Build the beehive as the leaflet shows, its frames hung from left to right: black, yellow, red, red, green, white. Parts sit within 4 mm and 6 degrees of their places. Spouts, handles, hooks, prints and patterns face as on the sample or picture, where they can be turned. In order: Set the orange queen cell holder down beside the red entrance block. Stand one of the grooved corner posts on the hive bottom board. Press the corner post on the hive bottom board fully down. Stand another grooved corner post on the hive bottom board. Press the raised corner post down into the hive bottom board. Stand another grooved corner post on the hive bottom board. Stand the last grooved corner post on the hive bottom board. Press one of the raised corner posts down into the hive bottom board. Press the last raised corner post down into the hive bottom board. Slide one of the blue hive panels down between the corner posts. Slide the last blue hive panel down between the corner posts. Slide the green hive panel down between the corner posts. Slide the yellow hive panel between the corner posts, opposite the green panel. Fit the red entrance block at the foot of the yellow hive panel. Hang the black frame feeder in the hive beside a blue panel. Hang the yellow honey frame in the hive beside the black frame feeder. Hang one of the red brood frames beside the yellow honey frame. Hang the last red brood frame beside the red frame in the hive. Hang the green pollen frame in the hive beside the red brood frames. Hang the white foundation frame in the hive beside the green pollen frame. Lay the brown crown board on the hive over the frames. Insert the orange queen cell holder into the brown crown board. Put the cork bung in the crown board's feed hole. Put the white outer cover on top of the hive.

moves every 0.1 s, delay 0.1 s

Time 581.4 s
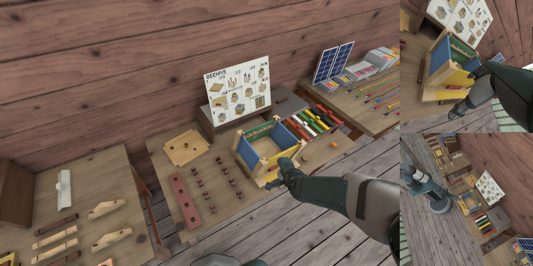C552 R587670332515598510517487598064t515493625i515601625m506543574e563547253 E570553

R505487532495487491500
R505487533495488491500
R506488534496488491500
R506489531496489492500
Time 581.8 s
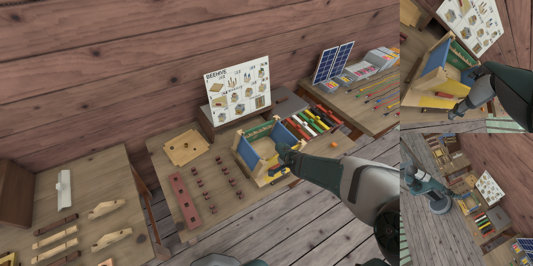C552 R589664346527596506497494600064t515493625i515601625m506543574e563549257 E570553

R505491525497492494500
R503494516499495496500
R501498506500497498500
hold
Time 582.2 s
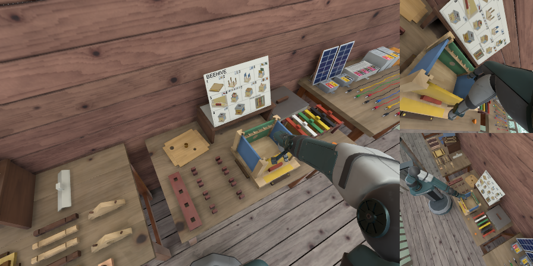C552 R592661356534594506485499599064t515493625i515601625m506543574e563553261 E570553

R499500500500500500500
hold
R500500500
B502500501
